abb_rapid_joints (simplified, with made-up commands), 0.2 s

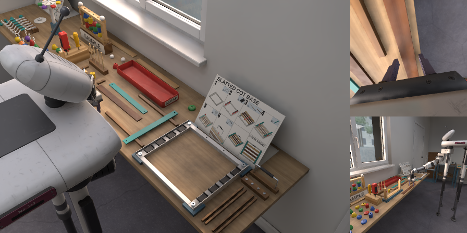R joints -79 79 102 29 85 74 139, 542 629 26, 1 1 -100, -100 -1 -1, 52. Torso joints 659. Base. Camera -52 -725 1310, 48 55 -68, 75 -66 0
MoveAbsJ [-78.9,79.0,102.4,28.9,84.6,73.6,139.0], v10, fine, tool0;
g_MoveTo 52.4;
Set_torso [658.8];
Set_base [0.0,0.0,0.0];

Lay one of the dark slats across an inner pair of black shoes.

MoveAbsJ [-83.0,79.5,103.6,38.1,85.9,72.6,133.8], v200, fine, tool0;
Set_base [-0.1,0.0,0.0];
